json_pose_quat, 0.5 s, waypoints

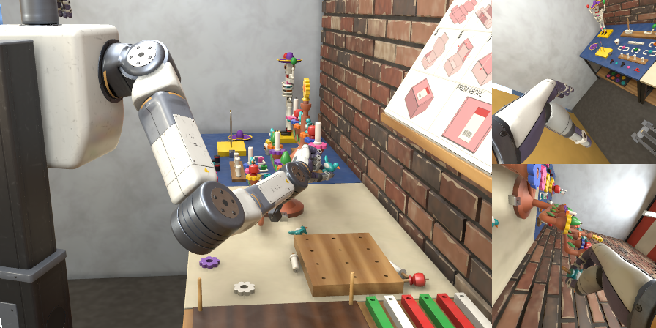R 400 -536 203, 70 -67 -25, 71 63 31, 6, tips 16 33 124, 16 63 125, 6 45 63, -10 43 56, -22 42 51. L 549 299 587, 0 0 -100, -100 0 0, 96, tips 15 12 123, 21 -106 124, 4 -106 125, -13 -107 122, -28 -104 102. Base. Camera -920 -696 601, 93 26 -28, 27 -96 -1
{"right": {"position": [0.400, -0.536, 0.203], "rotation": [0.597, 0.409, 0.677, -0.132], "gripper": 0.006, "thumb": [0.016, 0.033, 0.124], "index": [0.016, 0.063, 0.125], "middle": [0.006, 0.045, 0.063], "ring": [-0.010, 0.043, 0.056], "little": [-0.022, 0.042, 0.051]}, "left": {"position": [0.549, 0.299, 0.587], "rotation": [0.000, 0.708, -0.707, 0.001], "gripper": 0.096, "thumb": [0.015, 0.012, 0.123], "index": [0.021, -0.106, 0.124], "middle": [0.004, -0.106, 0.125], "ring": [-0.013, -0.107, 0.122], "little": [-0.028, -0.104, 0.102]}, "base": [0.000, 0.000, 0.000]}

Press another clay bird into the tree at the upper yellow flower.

{"right": {"position": [0.409, -0.468, 0.228], "rotation": [0.728, 0.140, 0.670, -0.020], "gripper": 0.000, "thumb": [0.017, 0.049, 0.119], "index": [0.018, 0.046, 0.119], "ring": [-0.010, 0.043, 0.055]}}
